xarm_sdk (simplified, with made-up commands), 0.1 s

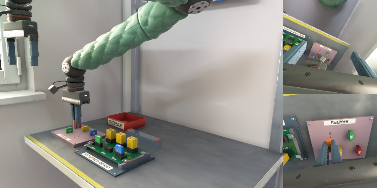R 617 23 80, 0 0 -100, 7 100 0, 8. L 440 59 311, 0 0 -100, 0 100 0, 110. Camera 27 -640 342, 84 52 -18, 53 -85 1
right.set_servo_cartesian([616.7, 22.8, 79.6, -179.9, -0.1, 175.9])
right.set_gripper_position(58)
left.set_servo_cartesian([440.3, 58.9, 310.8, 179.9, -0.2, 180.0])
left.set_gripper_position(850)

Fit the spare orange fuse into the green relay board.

right.set_servo_cartesian([615.7, 15.9, 107.3, -179.9, -0.1, 184.9])
right.set_gripper_position(0)
left.set_servo_cartesian([440.3, 59.2, 310.9, 179.9, -0.1, 180.1])
